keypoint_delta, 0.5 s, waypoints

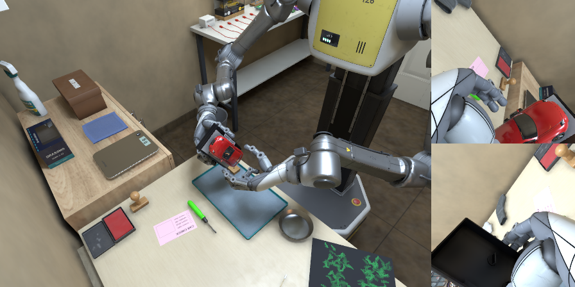R -34 562 560, 61 -2 -79, -68 50 -54, 82, tips 11 2 134, 25 100 136, 6 101 135, -11 101 131. L 16 566 504, -64 1 77, 66 -51 56, 76, tips 11 -5 134, 25 -97 136, 7 -97 135, -11 -43 71. Base. Camera 777, -6 70 71, 100 8 0

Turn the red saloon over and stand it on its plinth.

R500500500490506493510492508t502541495i499479501m500487499r500493501 L476501531495501496501496501t500500500i500499500m500499500r500500500 B500500500
